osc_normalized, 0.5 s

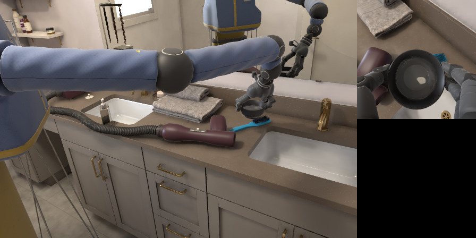R 1034 72 146, 0 58 -82, 100 0 0, 102, tips 0 -64 176, 15 61 178, -15 61 178. Camera 532 -1029 709, 13 88 -45, 98 -19 -9

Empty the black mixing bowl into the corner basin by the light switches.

[0.241, -0.664, -0.189, 0.001, 0.004, -0.330, -0.15, 0.000, 0.000, 0.000, 0.000, 0.000, 0.000, 0.000, 0.000, 0.000]
